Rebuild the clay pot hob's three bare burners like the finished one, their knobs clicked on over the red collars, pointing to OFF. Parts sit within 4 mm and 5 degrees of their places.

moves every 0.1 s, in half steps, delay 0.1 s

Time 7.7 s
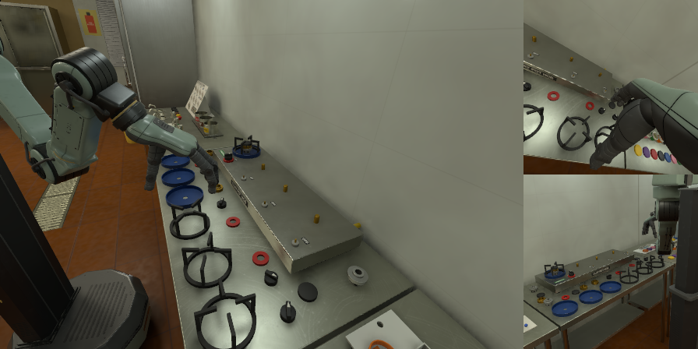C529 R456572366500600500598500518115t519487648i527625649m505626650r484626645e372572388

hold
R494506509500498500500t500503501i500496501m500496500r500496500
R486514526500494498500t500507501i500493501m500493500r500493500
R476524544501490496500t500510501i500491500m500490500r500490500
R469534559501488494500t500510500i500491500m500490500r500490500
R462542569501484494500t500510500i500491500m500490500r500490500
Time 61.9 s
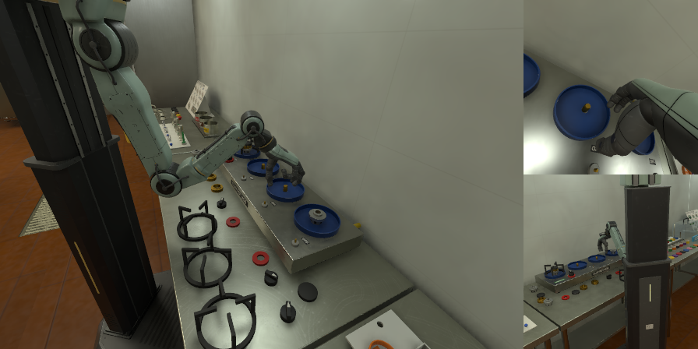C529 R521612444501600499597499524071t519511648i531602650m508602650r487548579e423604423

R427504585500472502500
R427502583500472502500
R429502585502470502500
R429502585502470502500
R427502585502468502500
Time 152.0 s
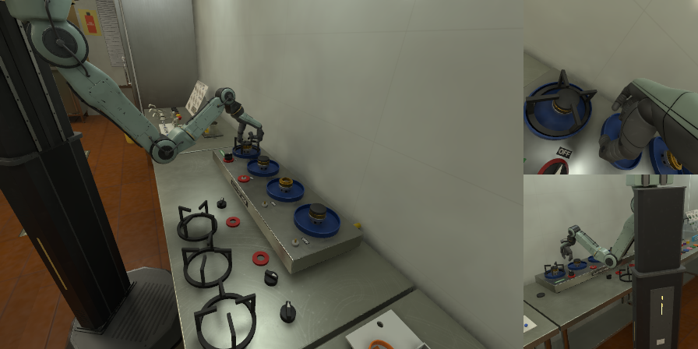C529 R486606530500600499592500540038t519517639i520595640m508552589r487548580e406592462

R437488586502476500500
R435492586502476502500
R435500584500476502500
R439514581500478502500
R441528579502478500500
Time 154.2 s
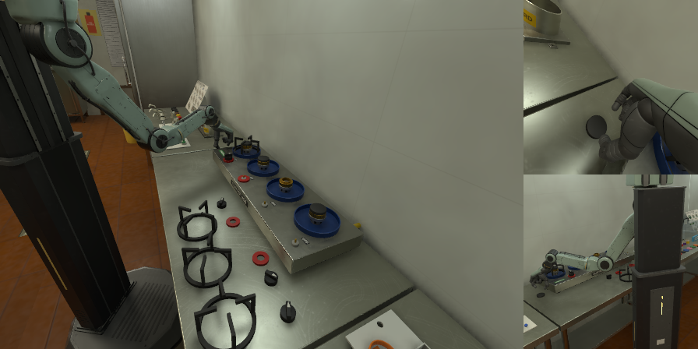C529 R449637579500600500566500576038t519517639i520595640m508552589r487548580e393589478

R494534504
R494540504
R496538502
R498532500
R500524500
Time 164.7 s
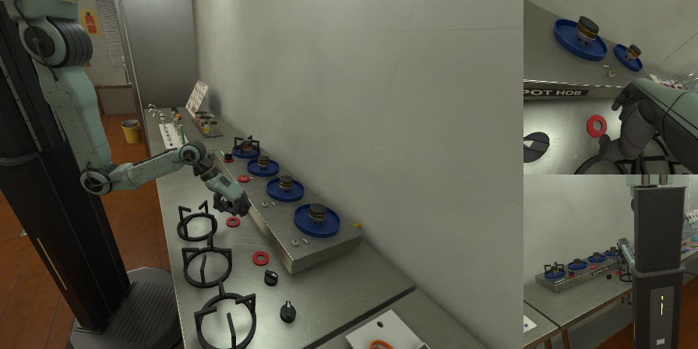C529 R478637422500600501596500471038t520517638i520595640m508553589r487549579e366607427

R502522504498500500500
R503532506
R503538506
R501536506
R500530504
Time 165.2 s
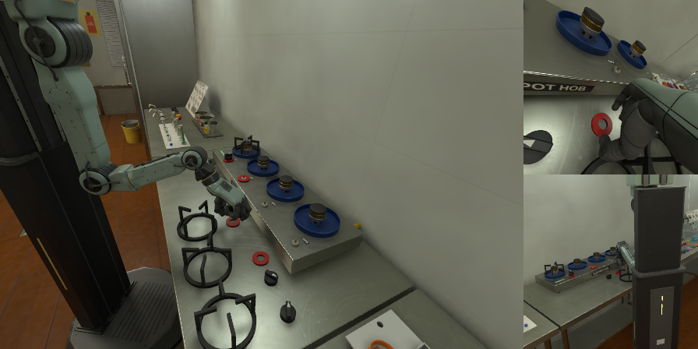C529 R479645423500600500596500471038t520517638i520595640m508553589r487549579e365607427

R500522500
R500516500
R500512500
R498510500t501502497i501499497
R500514500t502505492i502496492
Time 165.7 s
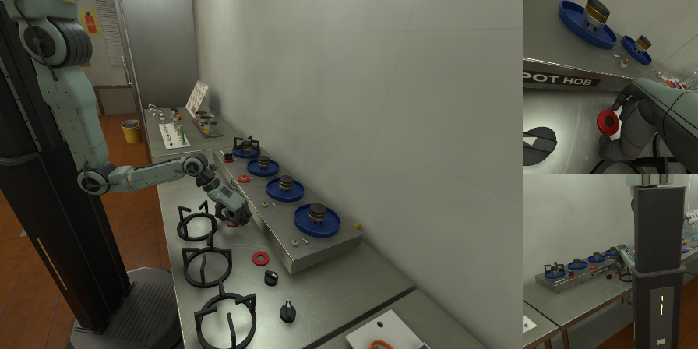C529 R479649423500600500596500471038t519517638i520595640m508553589r487549579e364607427

R500516500t502505492i502495492
R500514500t502505494i501495494
R498510500t501504497i501495498
Rt500500502i500498500
Rt499503502i500495500m500500498r500500498
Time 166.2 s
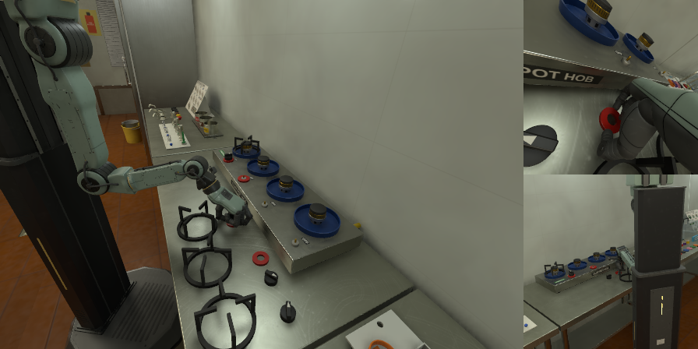C529 R479651423500600500596500471029t522523629i522590630m508553589r487549579e363607427

Rt500507501i501491499m500500496r500500496
Rt500509500i501490498
Rt501509498i502490497m500500496r500500497
Rt501510496m500500496r500500497
R500504498m500500496r500500497
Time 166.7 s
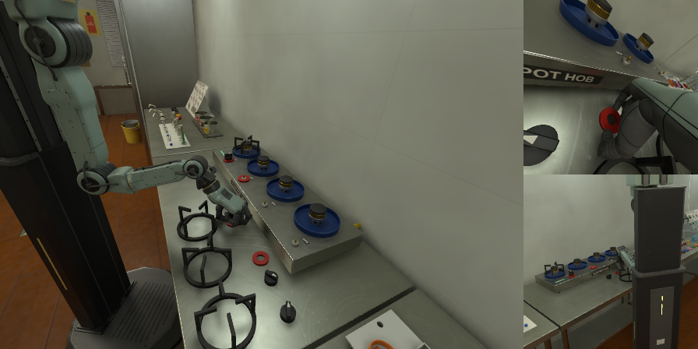C529 R479651424500600500596500471028t522524630i522588631m508553584r487549575e364607427

R500486500m500500496r500501497
R502464500m500500496r500501497
R508440501
R516426501m500501497r500501497
R532420503
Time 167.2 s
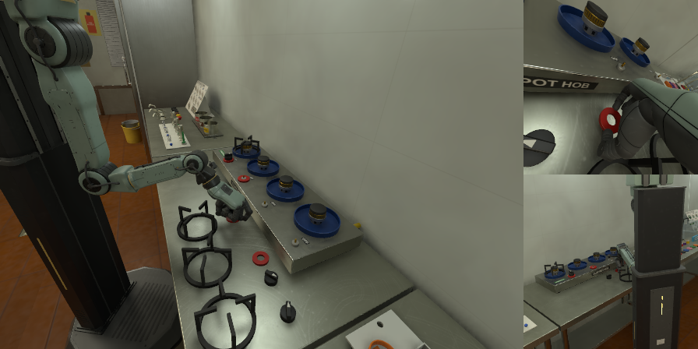C529 R481639424500600500596500471028t521524629i523588630m508553577r487550570e368607427

R549422506
R565432507r500501499
R577446508
R577462508
R573474508
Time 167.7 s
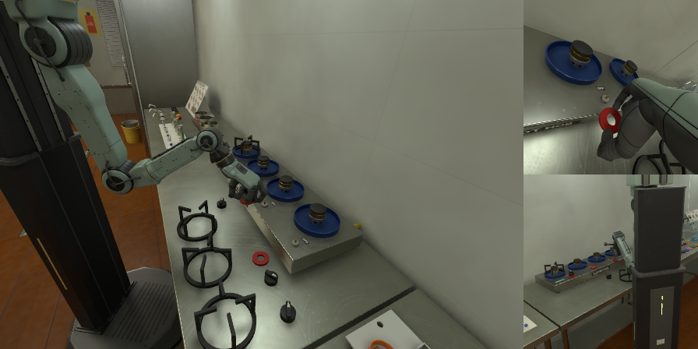C529 R496624425500600500596500471028t521524629i523588630m508554576r487551568e391604428

R557492505
R539508505
R520512502
R510508501
R504504500
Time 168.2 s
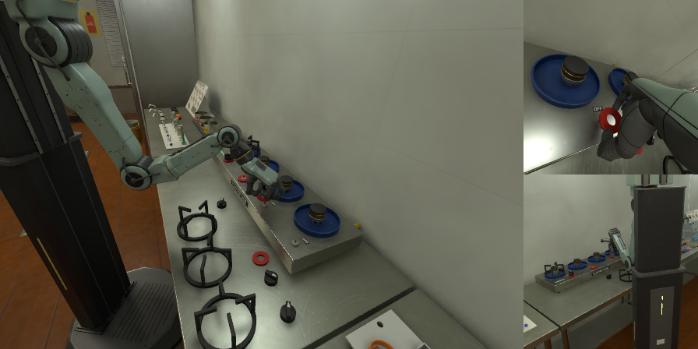C529 R508623426499600500596500471028t521524629i523588630m508554576r487551568e400601428

hold
R500502500
hold
hold
hold
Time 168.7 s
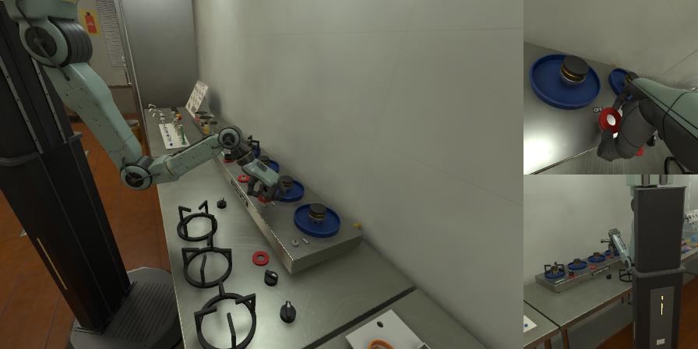C529 R508624426500600500596500471028t521524629i523588630m508554576r487551568e399601428

R498504500
R498510502
R500514502
R500516500
R500520498
R500522500
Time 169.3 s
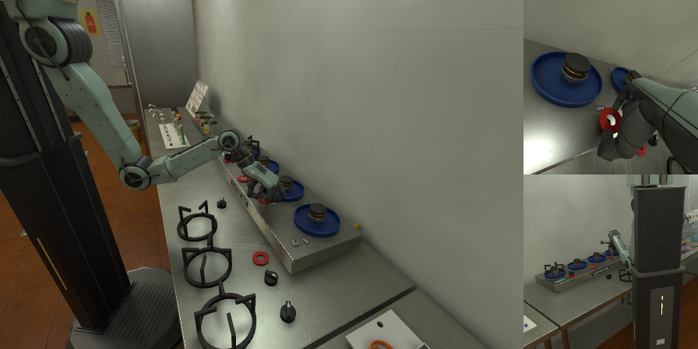C529 R508627427500600500596500471028t521524629i523588630m508554576r487551568e398602428

R498520500
R498516500
R500512500
R500510500
R500506500
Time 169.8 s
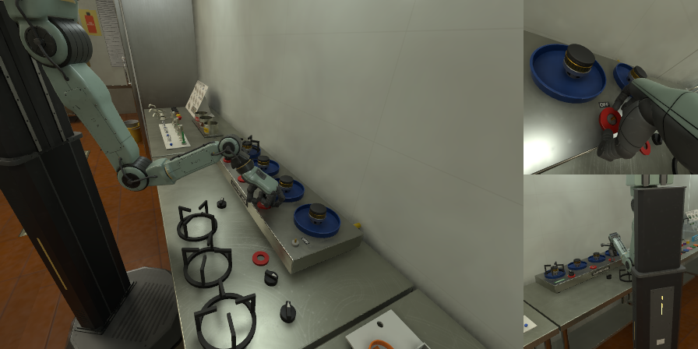C529 R508632427500600500596500471028t521524629i523588630m508554576r487551568e396602428

hold
R500502500
hold
hold
R500500500t501505499i500495499
